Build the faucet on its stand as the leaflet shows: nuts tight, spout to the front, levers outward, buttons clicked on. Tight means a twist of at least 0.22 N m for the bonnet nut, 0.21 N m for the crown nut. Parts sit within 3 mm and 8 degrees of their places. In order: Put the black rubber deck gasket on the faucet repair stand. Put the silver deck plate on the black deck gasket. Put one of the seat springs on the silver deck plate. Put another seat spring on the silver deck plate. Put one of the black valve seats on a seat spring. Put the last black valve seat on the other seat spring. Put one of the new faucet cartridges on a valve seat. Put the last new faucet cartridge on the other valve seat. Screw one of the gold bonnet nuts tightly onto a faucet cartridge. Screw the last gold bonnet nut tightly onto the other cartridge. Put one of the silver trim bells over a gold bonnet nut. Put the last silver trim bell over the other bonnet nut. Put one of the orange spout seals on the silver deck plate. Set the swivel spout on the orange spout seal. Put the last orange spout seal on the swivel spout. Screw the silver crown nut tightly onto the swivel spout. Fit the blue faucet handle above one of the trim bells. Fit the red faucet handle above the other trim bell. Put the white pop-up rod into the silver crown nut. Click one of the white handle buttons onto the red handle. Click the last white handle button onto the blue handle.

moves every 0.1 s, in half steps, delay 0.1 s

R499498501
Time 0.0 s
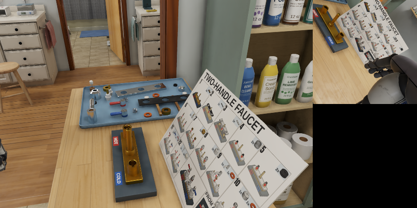C530 R428567319500600500590500543081t513490603i518589604m503590605r489590602e365496359

B500499502
B501497508
B501494516
B502491525
B502488533
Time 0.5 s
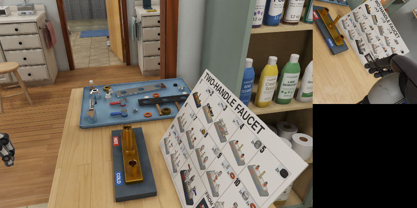C530 R432567322500600500588500547081t513490603i518589604m503590605r489590602e368496360

B504486541
B504483548
B505481555
B505478562
B506476568
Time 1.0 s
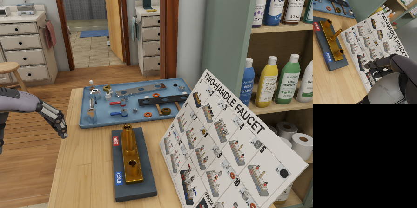C530 R452567343500600500577500564081t513490603i518589604m503590605r489590602e379496366

B507474573
B508473577
B508472581
B508471585
B508470587
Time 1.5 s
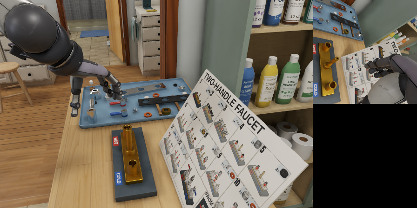C530 R470567374500600500559500581081t513490603i518589604m503590605r489590602e395496380

B509469588
B509469589
B509469589
B508470588
B508470586
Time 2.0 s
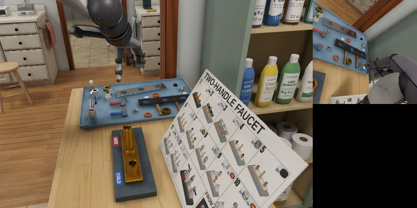C530 R481567418500600500531500595081t513490603i518589604m503590605r489590602e408496400

R496498501 B508471583
B508472579
B507474575
B506476570
B506477565
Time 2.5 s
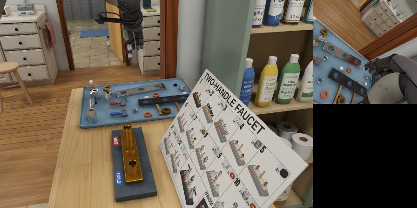C530 R479567457500600500503500600081t513490603i518589604m503590605r489590602e414496420

B505479559
B505482552
B504485544
B503487536
B502490529
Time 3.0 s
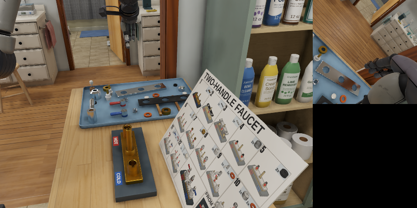C530 R472567482500600500486500599081t513490603i518589604m503590605r489590602e414496433

B501493521
B501496512
hold
hold
hold
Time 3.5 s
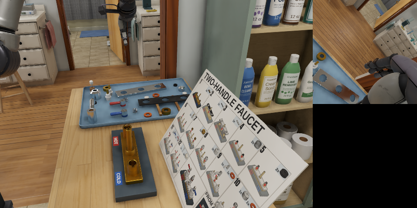C530 R470567487500600500482500598081t513490603i518589604m503590605r489590602e414496436

R499500499
R499510499e501512501
R497524500e501526501
R497542500e501542501
R497558500e504554502
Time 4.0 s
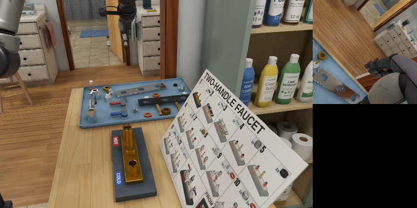C530 R470570487500600500482500598081t513490603i518589604m503590605r489590602e414498436

R497566500e504560502
R497566500e504562502
R497560500e503562500
R497560500e501562501
R497558500e501560501
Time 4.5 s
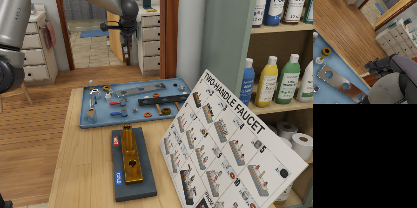C530 R470583487500600500482500598081t513490603i518589604m503590605r489590602e415510437

R499558499e501560501
R499556499e503560500
R499558499e501560499
R497554500e500560500
R497546500e499558499
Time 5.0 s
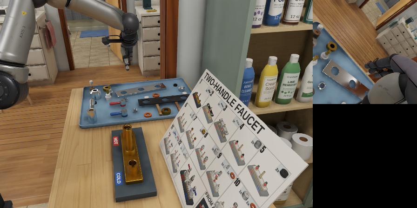C530 R470594487500600500482500598081t513490603i518589604m503590605r489590602e415521437

R497532500e496546498
hold
hold
hold
hold
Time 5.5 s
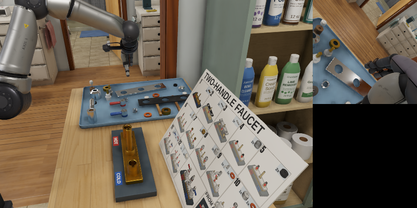C530 R470598487500600500482500598081t513490603i518589604m503590605r489590602e414527436

hold
R500502500500502500500
R506504500499506499500
R514508503497514494500
R524512505498522491500
R535518509496532487500e496508517
R548522508496542484500e496510520
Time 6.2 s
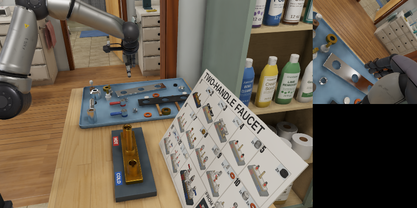C530 R473600488503600499491502600081t513490603i518589604m503590605r489590602e413528438

R558526507497550481500e496512525
R569528502495560477500e491516532
R578526497497568473500e488520538
R588524490500576467500e487524542
R594520479503582462500e485528546
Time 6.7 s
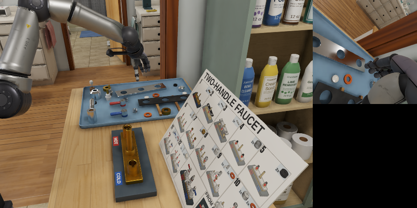C530 R487605488516598493530502595081t513490603i518589604m503590605r489590602e412531444

R601512468506588456500e485532549
R605498455510592448500e485536552
R610476446517596439500
R615444433526600428500e486546553
R613408425536604418500e489550553
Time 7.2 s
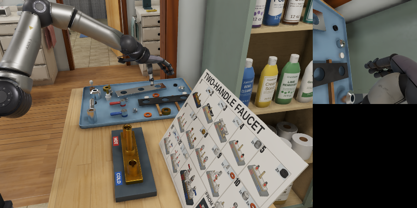C530 R508604480540590483576477561081t513490603i518589604m503590605r490590602e409537454

R602378418542602416500e492552551
R579364417548598419500e497550544
R552368418551594429500e498550540
R526384422554590437500e498550537
R503406429558584448500e501550534
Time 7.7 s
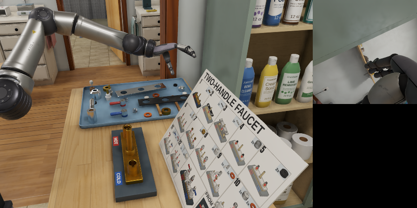C530 R525581465567569472571430494081t513490603i518589604m503590605r490590602e408546462

R486430440559578457500e504548531
R471454453561572466500e504548529
R462478470563566475500e506546524
R455500487564560485500e506544522
R453520505564552493500e508542520
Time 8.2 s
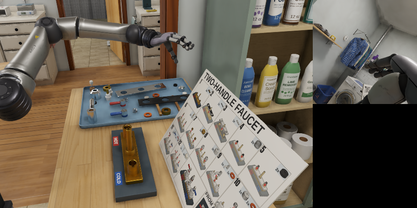C530 R521571456567567467538431438081t513490603i518589604m503590605r490590602e408555467

R452534522562544500500e509540519
R451546539561538507500e506540516
R452552552557530513500e508538515
R452556563553522517500e506536513
R453556567549516521500e507532510
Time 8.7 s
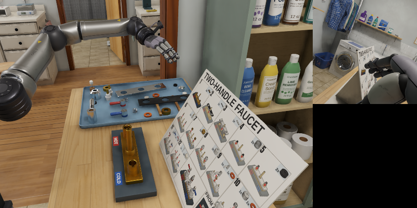C530 R512580463557580480520463409081t513490603i518589604m503590605r490590602e409562470

R454554571544510522500e505528509
R457550569538506524500e507526507
R460544566534504523500e507520505
R463538558527502521500e507520505
R467532549523500519500e506516503
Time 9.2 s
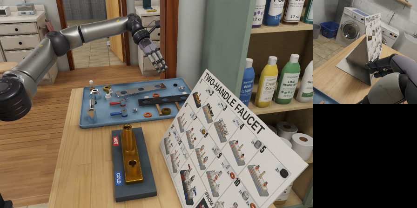C530 R503590477544590499518490402081t513490603i518589604m503590605r490590602e410567472

R471524540518498516500e503514503
R479518530514498512500e501510501
R485510519e501506501
hold
hold
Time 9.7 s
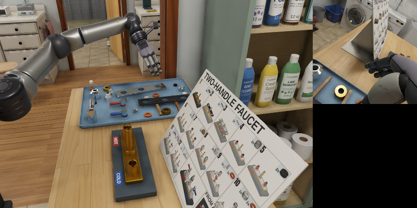C530 R499594483537593507520499402081t513490603i518589604m503590605r490590602e410569472

R497498500501500501500
hold
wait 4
R496496498
hold
hold
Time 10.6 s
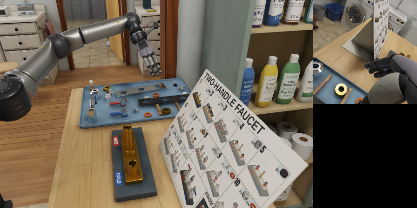C530 R499594483536593507520500402081t513490603i518589604m503590605r490590602e410569472

hold
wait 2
Ri499500500m500493500r500498500
Ri497500500m500474495r500479500
Ri496500500m501455478r501454487
Ri496500500m502456461r502450465
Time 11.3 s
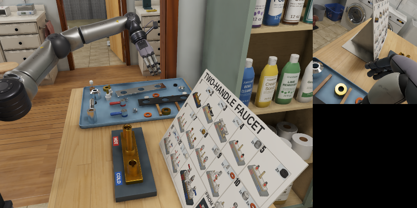C530 R499594483536593507520500402074t513490603i515589604m504563600r490567601e410569472

Rm501474463r502466454
Rm500491479r501489468
Rm501498494r501498485
Rm500499498
R499500499t500504501i500495501
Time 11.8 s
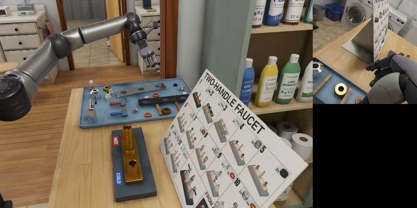C530 R499594483536593507520500402060t513489603i513588604m505536564r492534557e410569472

R504506502t500511501m500500498r500500499
R508520506t500508501i500495501
R518552514t500506500i500499499
R523584519t500502500i500501499
R527614524i500502498
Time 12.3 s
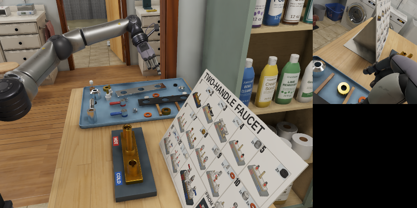C530 R501600485536593507519500402045t513499604i513578607m505536562r492534556e412572472

R529626525501500499500
R529628525
R526618522t500502500i500502500
R522598518t500501500i500499500
R515576511
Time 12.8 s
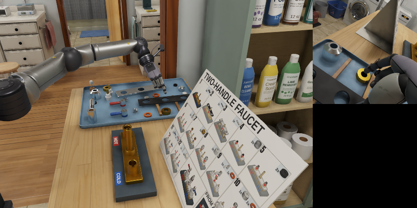C530 R507623490537593507519500402045t513501605i513580606m505536562r492534556e420583471

R508546506
hold
hold
R499500499
hold
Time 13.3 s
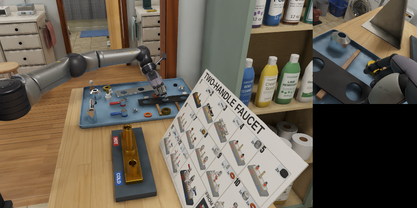C530 R508630491537593508519500402044t513501605i513578605m505536562r492534556e422586470

hold
R499508499
R500518497
R500526497e506520497
R500526497e506524497
R499518499
hold
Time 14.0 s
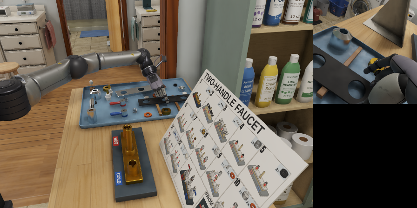C530 R508633491537593508519500402044t513501605i513578605m505536562r492534556e423589470

R497504497
R497500497
hold
hold
Rt500504500i500495500
Rt500505500
